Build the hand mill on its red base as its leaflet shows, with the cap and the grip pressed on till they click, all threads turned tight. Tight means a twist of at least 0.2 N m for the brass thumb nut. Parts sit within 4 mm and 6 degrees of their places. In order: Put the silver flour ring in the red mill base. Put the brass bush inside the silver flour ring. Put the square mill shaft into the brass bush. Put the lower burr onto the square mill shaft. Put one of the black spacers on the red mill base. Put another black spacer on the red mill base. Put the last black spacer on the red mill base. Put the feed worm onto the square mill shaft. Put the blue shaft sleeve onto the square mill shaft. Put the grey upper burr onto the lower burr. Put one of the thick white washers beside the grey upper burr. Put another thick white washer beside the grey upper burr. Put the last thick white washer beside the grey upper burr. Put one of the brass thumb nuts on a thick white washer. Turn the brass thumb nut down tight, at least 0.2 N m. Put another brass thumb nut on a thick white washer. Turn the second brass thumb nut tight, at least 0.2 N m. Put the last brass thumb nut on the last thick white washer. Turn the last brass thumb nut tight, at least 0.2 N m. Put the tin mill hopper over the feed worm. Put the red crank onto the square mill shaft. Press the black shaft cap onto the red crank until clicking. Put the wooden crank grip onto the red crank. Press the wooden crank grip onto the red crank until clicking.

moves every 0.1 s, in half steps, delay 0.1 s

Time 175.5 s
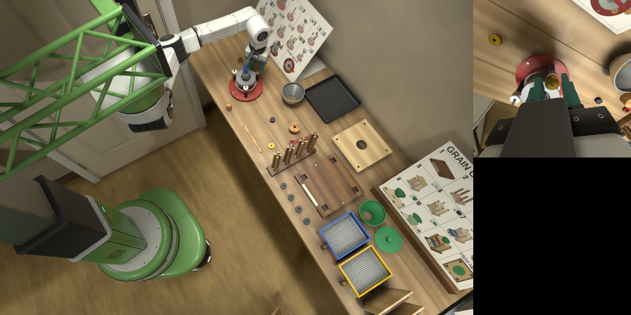C569 R516779465500600500600500493035e438716437

R500500500500390500500
R500500502500390500500
R500500498500388500500e504524488
R500498500500388500500
R498500500500388500500
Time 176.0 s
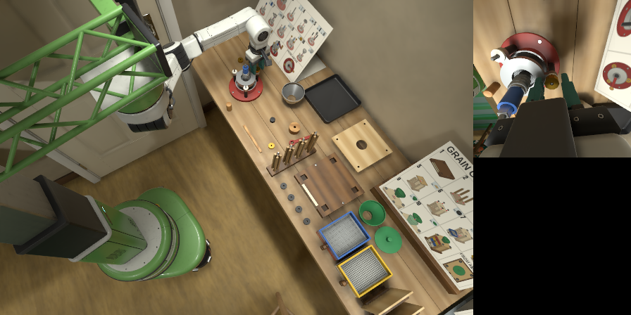C569 R516779465500600500557500582035e439722434

R500500500500388502500e506522486
R500500500500396502479
R500500500502432500500
R500500498502472500500
hold
